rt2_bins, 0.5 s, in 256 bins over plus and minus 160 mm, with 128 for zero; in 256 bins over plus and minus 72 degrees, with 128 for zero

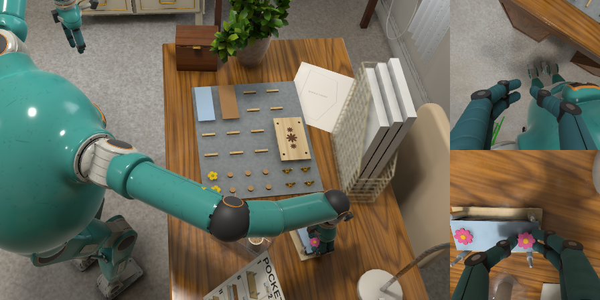R 400 -671 51, 1 -1 -100, -40 -92 1, 22, tips 0 -20 145, 12 19 146, -12 19 146. L 253 149 321, 0 1 -100, -26 -97 0, 14, tips 0 16 146, 12 -14 147, -12 -14 147. Base. Camera -173 -789 1271, 42 35 -84, 70 -71 5

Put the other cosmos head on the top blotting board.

0 128 128 128 128 128 128 195 128 117 131 128 138 130 128 137 130 128 128 128 128 128 128 226 128 128 128 128 128 128 128 128 128 128 128 128
